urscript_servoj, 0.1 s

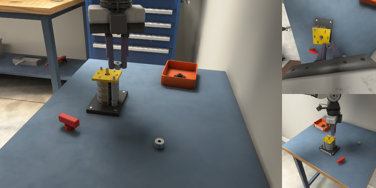R joints -13 110 102 92 70 78 -161, 705 -290 120, 1 0 -100, 100 -7 1, 18. Torso joints 610. Camera 627 -784 322, 23 84 -49, 97 -25 3
servoj([-0.2272, 1.9229, 1.7801, 1.6078, 1.2246, 1.3614, -2.8121])
rq_move(214)
set_torso([0.610])

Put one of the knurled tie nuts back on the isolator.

servoj([-0.2198, 1.9104, 1.7799, 1.6301, 1.2387, 1.3532, -2.8464])
rq_move(254)
